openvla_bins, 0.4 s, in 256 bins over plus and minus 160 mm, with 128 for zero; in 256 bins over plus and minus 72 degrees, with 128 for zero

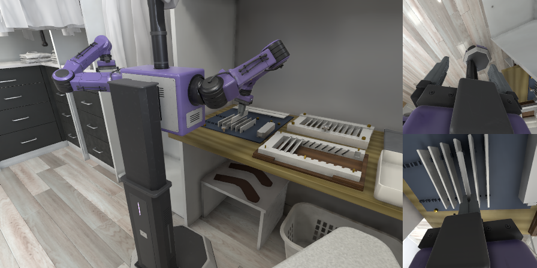R 234 -121 1323, -10 86 50, 77 39 -51, 5. L -547 -314 1335, 2 92 40, 96 -13 24, 94. Base. Camera 528, -2 -92 -40

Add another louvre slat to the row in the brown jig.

174 150 75 135 124 134 0 128 128 128 128 128 128 255 128 128 128
